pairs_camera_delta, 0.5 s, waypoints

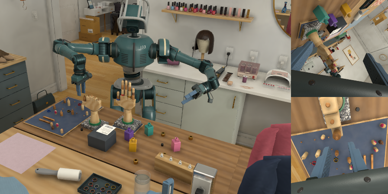R -388 -27 1700, -3 90 44, -42 39 -82, 34. L 235 16 1663, -85 49 -20, 5 -30 -95, 100. Base. Camera 960, 3 -89 -45

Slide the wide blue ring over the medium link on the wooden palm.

R: position x=-176 y=+29 z=+97 rotation rx=+0.9 ry=-16.8 rz=-8.2 | L: position x=-1 y=+0 z=+0 rotation rx=+0.0 ry=+0.0 rz=-0.1 | base forward=+0 left=+0 turn_left=+0.0
